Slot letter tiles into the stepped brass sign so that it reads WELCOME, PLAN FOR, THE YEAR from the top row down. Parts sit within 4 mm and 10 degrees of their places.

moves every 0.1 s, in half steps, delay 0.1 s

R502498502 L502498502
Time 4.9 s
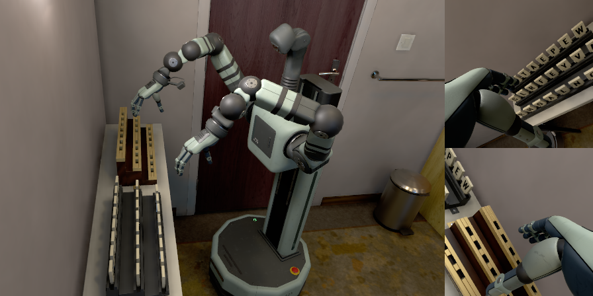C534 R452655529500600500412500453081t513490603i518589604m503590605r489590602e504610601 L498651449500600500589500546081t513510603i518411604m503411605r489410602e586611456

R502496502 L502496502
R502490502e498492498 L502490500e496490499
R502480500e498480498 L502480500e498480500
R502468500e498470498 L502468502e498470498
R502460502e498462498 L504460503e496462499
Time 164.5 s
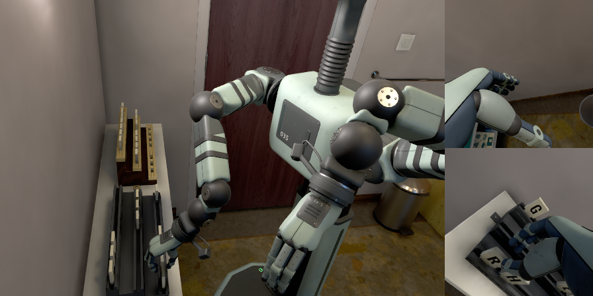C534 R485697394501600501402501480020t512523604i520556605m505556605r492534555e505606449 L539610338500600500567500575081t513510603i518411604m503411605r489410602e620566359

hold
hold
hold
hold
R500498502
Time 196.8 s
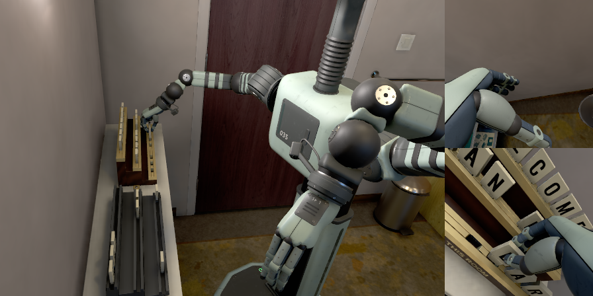C534 R444696566496600499402496481004t512531604i519547606m505547605r492536547e537639574 L539609338500600500567500575081t513510603i518411604m503411605r489410602e620566358

R502516498
R502514500
Re499510496
hold
hold
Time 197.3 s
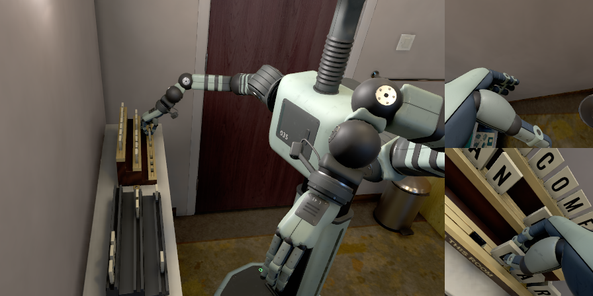C534 R444699566496600499402496481003t512531604i519547606m505547605r492536547e537640573 L539610338500600500567500575081t513510603i518411604m503411605r489410602e620566358

hold
Rt501506498i500497499m500498499
Rt499500500i500500501m500499500
Rt500499500i500501500m500501500
hold
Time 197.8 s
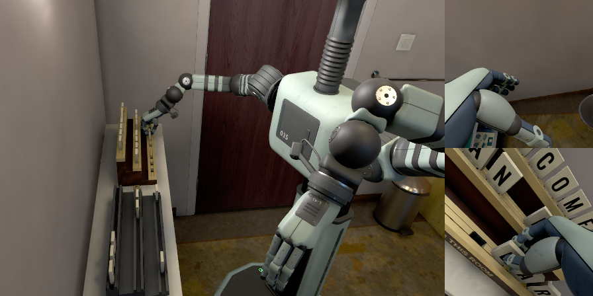C534 R444699566496600499402496481006t512529605i519548606m505548605r492536547e537640573 L539610338500600500567500575081t513510603i518411604m503411605r489410602e620566358

Rt500499500i500501499m500501500
Ri500502500m500502500
Rt500496500i499504500m500504500
hold
Rt501498500i500504500r500499504
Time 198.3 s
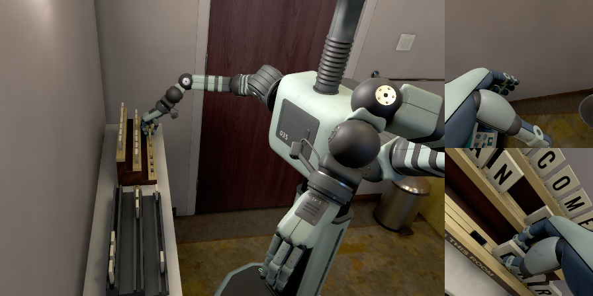C534 R444699566496600499402496481013t512526605i519551606m505552605r492536547e537640573 L539609338500600500567500575081t513510603i518411604m503411605r489410602e620566358

Ri501502500r500498505
R502490498r500499506
R502476500r500499505
R503466494
R506464485m501501500r500500502
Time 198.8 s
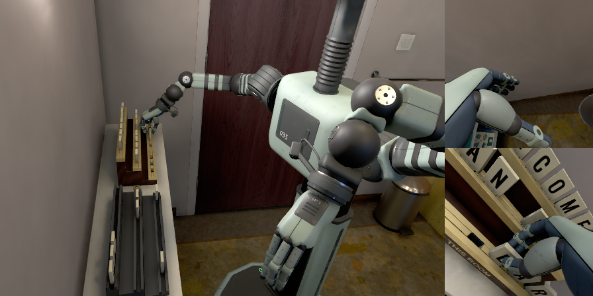C534 R444696565496600498402496481014t513526605i520553606m505552605r492533555e537639574 L539609338500600500567500575081t513510603i518411604m503411605r489410602e620566358

R513470461
R521476434
R522486436
R513492465e505486507
R505496491500502500500e498468512
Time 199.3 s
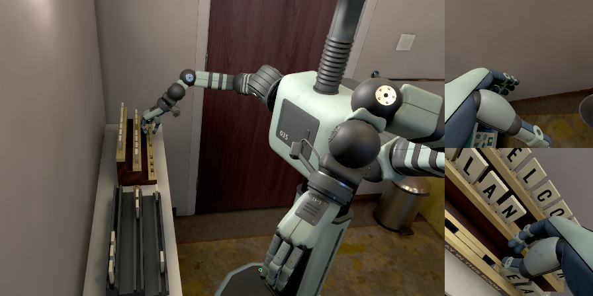C534 R447691553496600499402496482015t513526605i520553606m506553605r492534555e539638575 L539610338500600500567500575081t513510603i518411604m503411605r489410602e620566358

R502498500e496462514
Re498460514
R506498485t500498500i500502500m500502500e497468510
R517496446t500497500
R526496411i500502500
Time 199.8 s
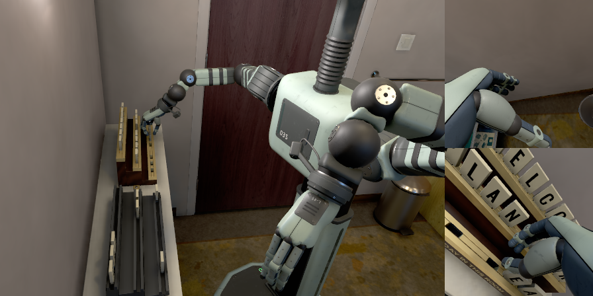C534 R449691549496600499402496482018t513524605i520554606m506555605r492534555e538630577 L539609338500600500567500575081t513510603i518411604m503411605r489410602e620566358

R530494397502498500500t500499500
R530494395502498498500
R528496397
R524498396
R520496394498498498500
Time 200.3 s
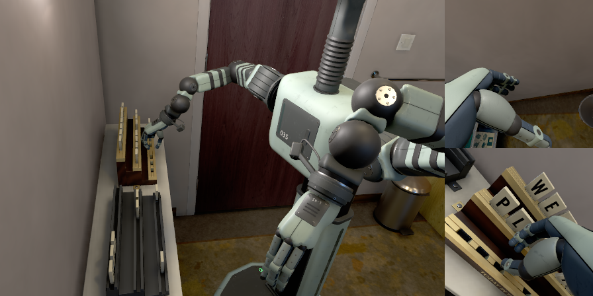C534 R455690521497600500402497481020t513523605i520555606m506555605r492534555e528626576 L539610338500600500567500575081t513510603i518411604m503411605r489410602e620566358

R516496395
R512496397500500498500
R507496398502500498500
R504494396
R502496393500500498500
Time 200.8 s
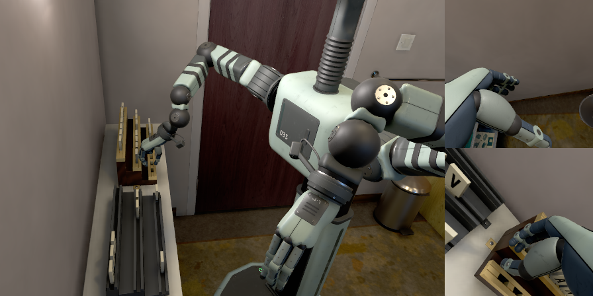C534 R457690493499600500402499480020t513523605i520555606m506555605r492534555e495603556 L539610338500600500567500575081t513510603i518411604m503411605r489410602e620566358

R500494391
R498494393
R496496393
R493498396
R495502402
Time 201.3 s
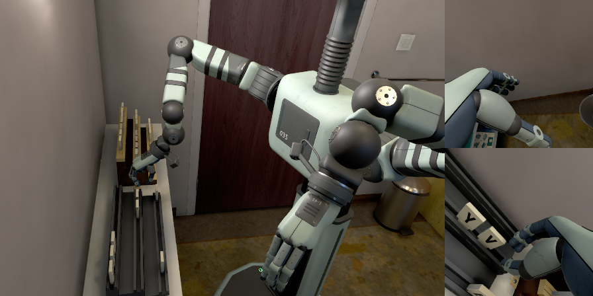C534 R456689465500600500402500480020t513523605i520555606m506555605r492534555e479594519 L539610338500600500567500575081t513510603i518411604m503411605r489410602e621566358

R497504417
R498508441
R498508466
R500506488
hold
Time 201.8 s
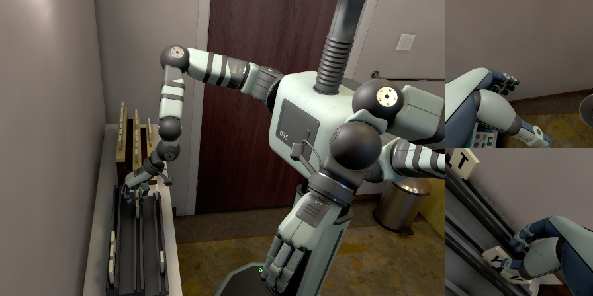C534 R456691450500600500402500480020t513523605i520555606m506555605r492534555e478595503 L539610338500600500567500575081t513510603i518411604m503411605r489410602e621566358

hold
hold
hold
hold
R499498504
hold
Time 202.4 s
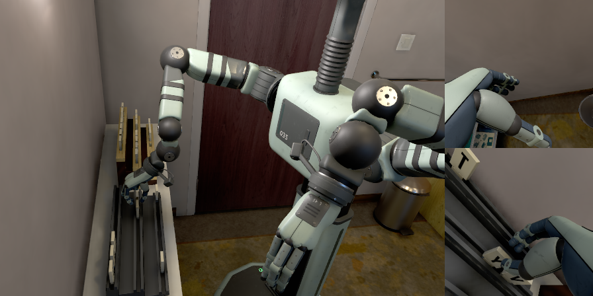C534 R455691451500600500402500480020t513523605i520555606m506555605r492534555e478595504 L539610338500600500567500575081t513510603i518411604m503411605r489410602e621566358

hold
hold
R502508502
R502518502t500502500i500498500m500498500
R502524502t500505499i500497499m499498499
R502526502t500502500i500498500m500499500
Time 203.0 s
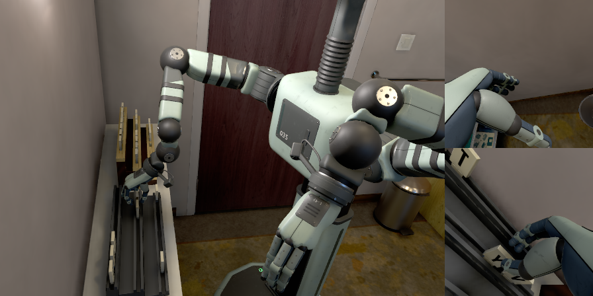C534 R455694451500600500402500480018t513524605i520554606m506554605r492534555e477597503 L539610338500600500567500575081t513510603i518411604m503411605r489410602e621566358

R502520502t500504500i500495500m500496500
R500514502t500503500
R500506502t500504500i500494500m500495500
Rt500504500i500494500m500495500
Rt500504500i500494500m500495500
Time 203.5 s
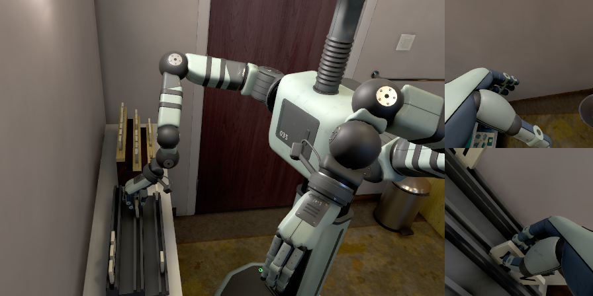C534 R455698451500600500402500480007t513529604i520548606m505549605r492534555e477599502 L539610338500600500567500575081t513510603i518411604m503411605r489410602e621566358

Rt500499500i500499499m500495500
R502484502t500504498i499497498m500499499
R502466502t501510497i499496498m499498498r500500498e502482512
R501440504t501515495i499494498m499497497e505466521
R503422508t502513496r500500497e509456525
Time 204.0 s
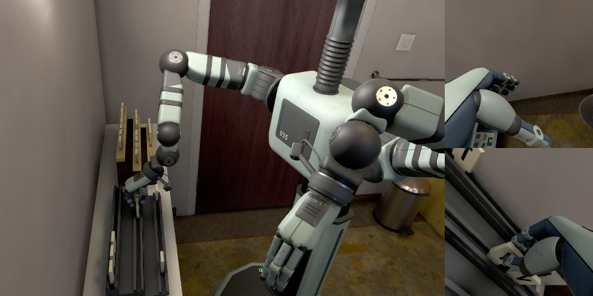C534 R455693451500600500402500480004t512530604i520546605m505547605r492534554e478595505 L539610338500600500567500575081t513510603i518411604m503411605r489410602e621566358

R503416523m500495498
R503426541r500500498
R502454565r500500498
R501486583
R501506597t501511496r500500498
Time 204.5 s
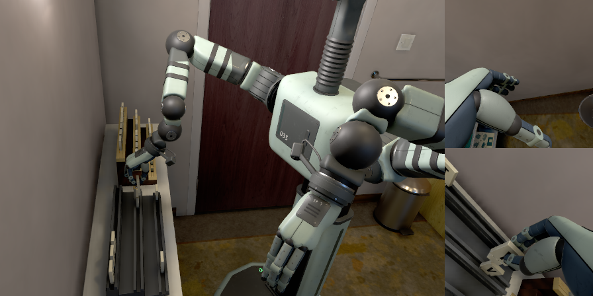C534 R455677461500600500402500480003t513530604i520546606m505547605r492534551e482587522 L539610338500600500567500575081t513510603i518411604m503411605r489410602e621566359

R503514603
R502516607r500500498e540546628
R502514607500502502500e557560635
R502514607
R500516605r500501499
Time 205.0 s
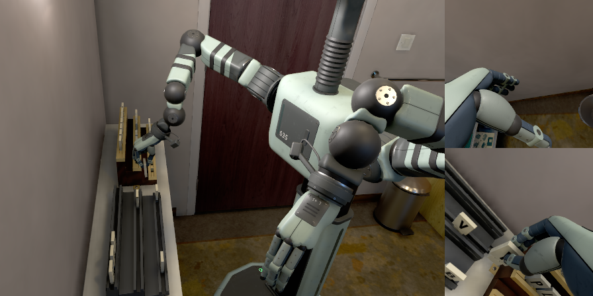C534 R455680489499600500402499481003t512530604i520546606m505547605r492534549e495600555 L539610338500600500567500575081t513510603i518411604m503411605r489410602e621566358

R497516602498500502500
R495516600
R493518602e616616552
R490516604500500502500t502511496r500501499e603578530
R488516605e586552517
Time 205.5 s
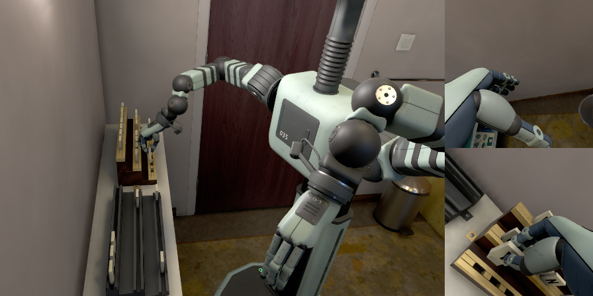C534 R453684516498600498402497481003t512530604i520546606m505547605r492535548e525629574 L539609338500600500567500575081t513510603i518411604m503411605r489410602e620566358

R484516605e567536511
R483516603e548522506
R481516600e534512504
R482516594e522506503
R485518585
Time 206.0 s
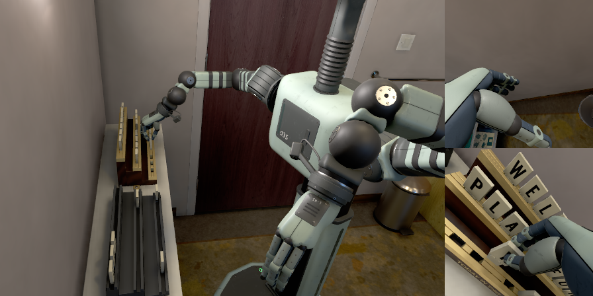C534 R449689543497600498402497482003t513530604i520546606m505547605r492536547e537635575 L539609338500600500567500575081t513510603i518411604m503411605r489410602e620566358

R490518561
R493516539
R498510518
hold
hold
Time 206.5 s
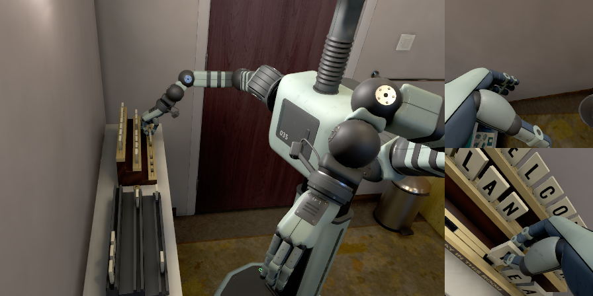C534 R446693555497600498402497481003t513530604i520546606m505547605r492536547e538635576 L539609338500600500567500575081t513510603i518411604m503411605r489410602e620566358

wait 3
R502498498
hold
hold
R504498499
hold
R502498500500502502500
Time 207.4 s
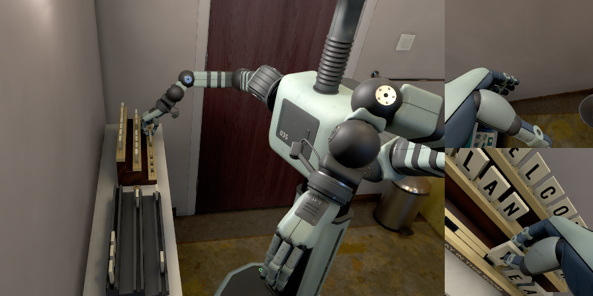C534 R447693555497600499402497482003t513530604i520546606m505547605r492536547e538635576 L539609338500600500567500575081t513510603i518411604m503411605r489410602e620566358

R502502500499506504500
R504508501501508504500
R504512503501506504500
R502512502
R502516500
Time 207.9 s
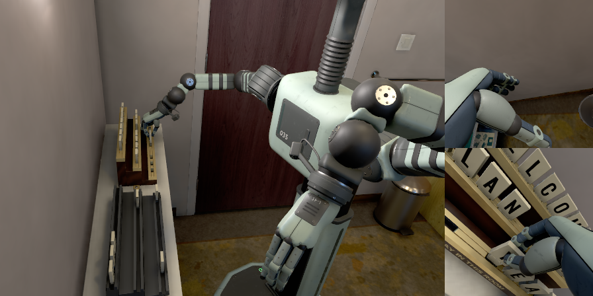C534 R447695555494600499401494486003t513530604i520546606m505547605r492536547e540637575 L539609338500600500567500575081t513510603i518411604m503411605r489410602e620566358

R500518500
R500516500
R502512500
hold
hold
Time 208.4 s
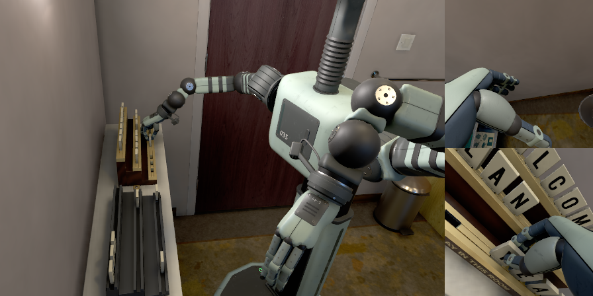C534 R446699555494600499401494486003t513531604i520546606m505547605r492536547e540638575 L539609338500600500567500575081t513510603i518411604m503411605r489410602e620566358

R504502501t502508498i498495498m500496498
R502502500t501503499i499498499m500498499
Rt500499500i500501500m500501500
hold
Ri500501500m500501500
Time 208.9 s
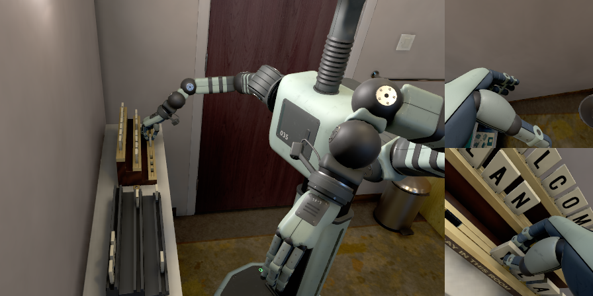C534 R446699555494600499401494486006t513529604i520547606m506548605r492536547e540638575 L539610338500600500567500575081t513510603i518411604m503411605r489410602e620566358

Rt500499500i500501500m500501500
Rt500497500i500503500m500503500
Rt500496500i500504500m500504500
Rt500497500i500505500r500499502
Rt500499500r500499504
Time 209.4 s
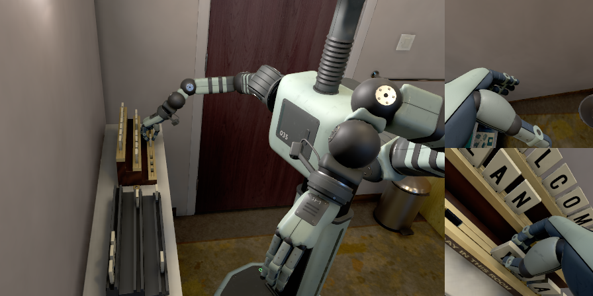C534 R446699555494600499401494486013t512526604i520551606m506552605r492536547e540638575 L539609338500600500567500575081t513510603i518411604m503411605r489410602e620566358

R502496500r500498506
R502482500r500499505
R503468496r500500504e500496502
R506462487e500496502
R512464471t500499500i500501500m500502500r500500502e502500500
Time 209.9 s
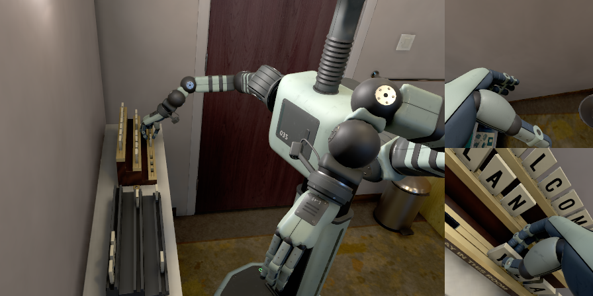C534 R446695555494600499401494486015t512525604i520553606m506553605r492534554e540637575 L539610338500600500567500575081t513510603i518411604m503411605r489410602e620566358

R520472442t500498500i500502500m500503500
R525478417
R531486401
R532490393e472496496
R530492391500498498500e453492492
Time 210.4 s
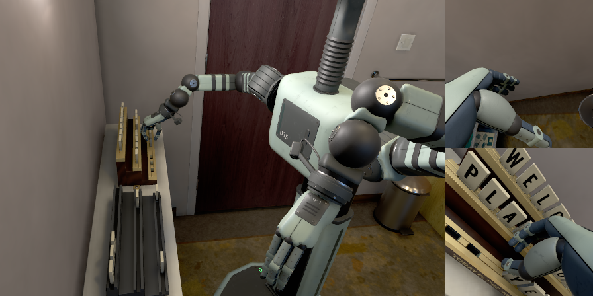C534 R452690536494600499401494486019t512523604i520555606m506556605r492534555e537637575 L539610338500600500567500575081t513510603i518411604m503411605r489410602e620566358

R526492391
R520492392500498498500
R516494393
R511494415
R506494442
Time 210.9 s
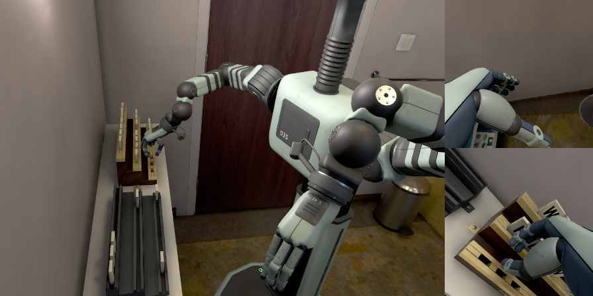C534 R457688507495600500401495484020t512523604i520555606m506556605r492534555e512620570 L539610338500600500567500575081t513510603i518411604m503411605r489410602e620566358

R504494454500500498500e408376433
R506494454e418396421
R505496432498498498500e415416394
R497492413500498500500e417426366
R496492395500498498500e424444345
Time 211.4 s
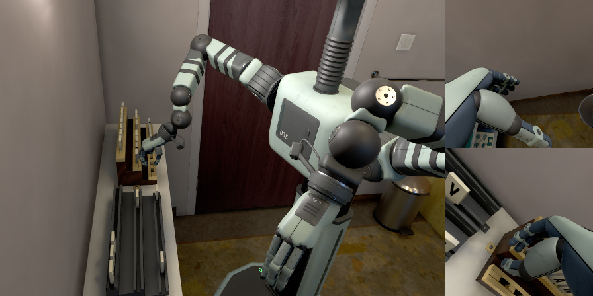C534 R457687492496600500401496484020t512523604i520555606m506556605r492534555e489595546 L539609338500600500567500575081t513510603i518411604m503411605r489410602e620566358

R494492388500498498500
R492492388500498498500
R492492390
R492492392500498498500
R492492392
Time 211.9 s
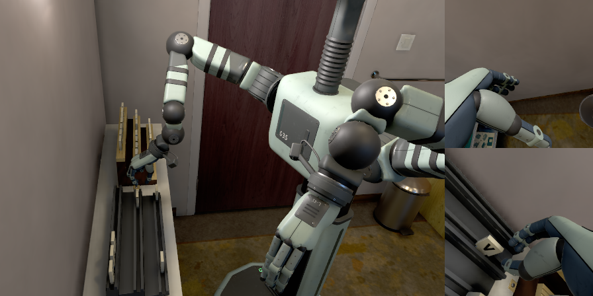C534 R455686462498600500402499482020t512523604i520555606m506556605r492534555e479588510 L539610338500600500567500575081t513510603i518411604m503411605r489410602e621566358

R492492392
R490492390498498500500e508514408
R490492390e514518411
R492494392e520522410
R492494392e526524409
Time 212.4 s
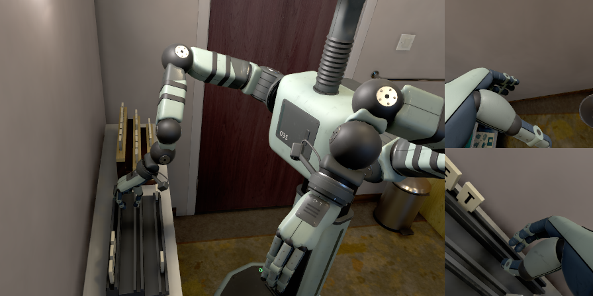C534 R453685433500600500402500481020t512523604i520555606m506556605r492534555e482591485 L539610338500600500567500575081t513510603i518411604m503411605r489410602e621566358

R490494394e532528409
R491494396e538532412
R493498402e541542419
R492502420e537546434
R495508449
